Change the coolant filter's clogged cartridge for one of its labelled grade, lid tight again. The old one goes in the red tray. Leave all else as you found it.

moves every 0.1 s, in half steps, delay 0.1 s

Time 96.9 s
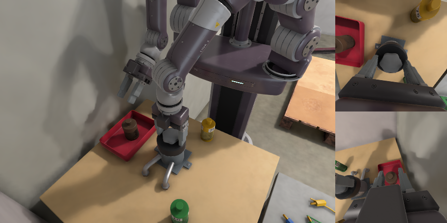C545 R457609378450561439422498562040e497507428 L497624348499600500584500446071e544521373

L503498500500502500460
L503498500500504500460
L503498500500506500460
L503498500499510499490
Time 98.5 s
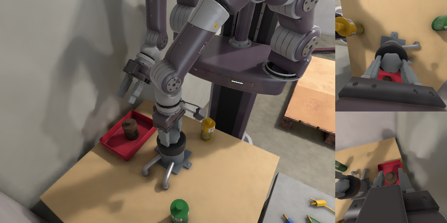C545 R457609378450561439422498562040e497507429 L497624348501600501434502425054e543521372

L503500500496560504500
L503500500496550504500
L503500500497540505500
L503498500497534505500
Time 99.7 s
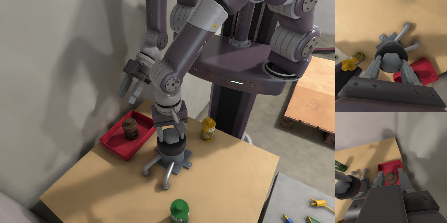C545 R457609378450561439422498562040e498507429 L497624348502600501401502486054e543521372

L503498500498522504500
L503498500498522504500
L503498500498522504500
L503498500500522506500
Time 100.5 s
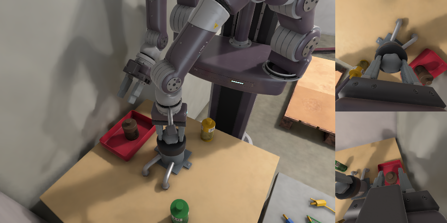C545 R457609378450561439422498562040e497507429 L497624348501600500401501512053e543521372

hold
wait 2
L503498503501506499500
L503498503501514499500
L503498503501514499500
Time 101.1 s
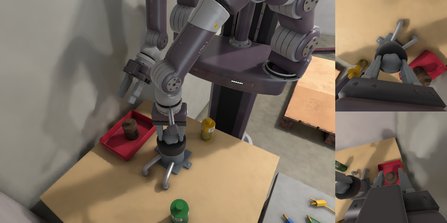C545 R457609378450561439422498562040e497507429 L497624348501600500400501509053e543521372

L504498502501510499527
hold
L503496503
hold
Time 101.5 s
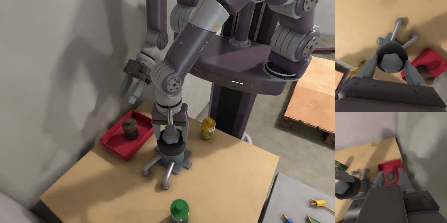C545 R457609378450561439422498562040e497507429 L498624348501600501401501515080e543521372

L501496501
L503490500
L504478499
L513460497
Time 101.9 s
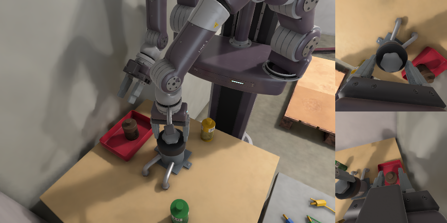C545 R457609378450561439422498562040e497507429 L498623348501600501401501516080e543521373

L523446496500496500500
L539438493500494500500
L550440490500492500500
L552452489500492500500
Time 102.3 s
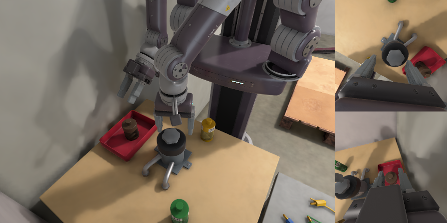C545 R457609378450561439422498562040e497507429 L502613347501600501401501514080e550514374

L547468490500492497500
L532482493500494497500
L517490495
L508496501500498500500
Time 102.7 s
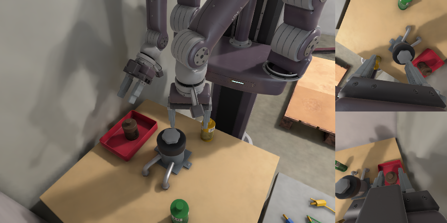C545 R457609378450561439422498562040e497507428 L511606345501600501400501508080e558508376

hold
hold
hold
hold
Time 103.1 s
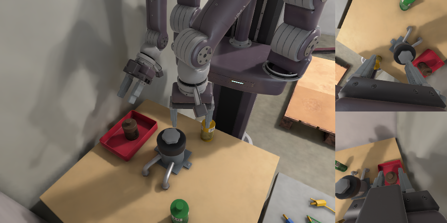C545 R457609378450561439422498562040e497507428 L512605345501600501400501508080e558508376

hold
hold
hold
hold
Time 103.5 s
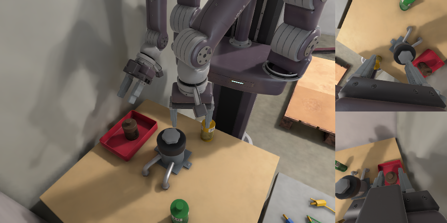C545 R457609378450561439422498562040e497507428 L512605345501600501400501508080e558508376

hold
hold
hold
hold
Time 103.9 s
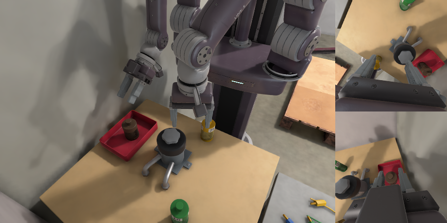C545 R457609378450561439422498562040e497507428 L512605345501600501400501508080e558508376

done
